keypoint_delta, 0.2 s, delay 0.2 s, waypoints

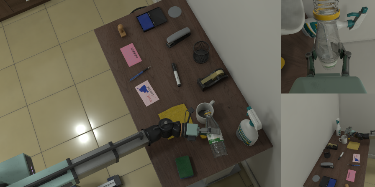R 142 1551 423, 99 4 -12, 3 -99 -12, 58. Camera 1668, -12 92 37, 99 13 0

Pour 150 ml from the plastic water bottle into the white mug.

R500497500501486496499506504
